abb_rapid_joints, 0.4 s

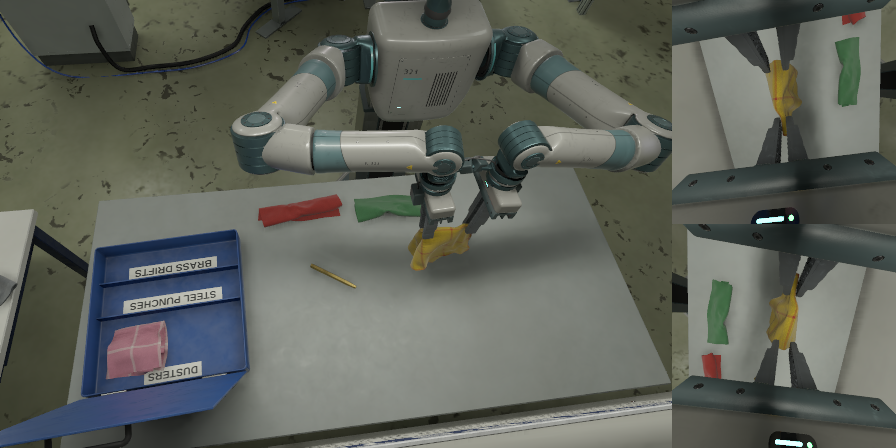R joints 111 32 -87 110 106 -90 -11, 551 -91 1205, 12 10 -99, 99 0 12, 19. L joints 103 20 -77 104 100 -99 -4, 552 13 1205, 11 -8 -99, -99 0 -12, 10. Torso joints 757. Base. Camera 939 -376 2045, -45 8 -89, 12 99 4
T_ROB_R: MoveAbsJ [110.7,31.8,-86.6,109.7,105.7,-90.4,-11.1], vmax, fine, tool0;
T_ROB_R: g_MoveTo 19.2;
T_ROB_L: MoveAbsJ [103.4,20.2,-77.0,104.0,100.2,-98.7,-4.4], vmax, fine, tool0;
T_ROB_L: g_MoveTo 9.9;
Set_torso [756.9];
Set_base [0.0,0.0,0.0];

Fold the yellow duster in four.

T_ROB_R: MoveAbsJ [108.1,37.6,-84.6,111.0,107.1,-88.0,-14.8], vmax, fine, tool0;
T_ROB_R: g_MoveTo 36.8;
T_ROB_L: MoveAbsJ [104.8,19.4,-77.0,102.1,101.9,-98.9,-5.0], vmax, fine, tool0;
T_ROB_L: g_MoveTo 5.5;
Set_torso [755.8];
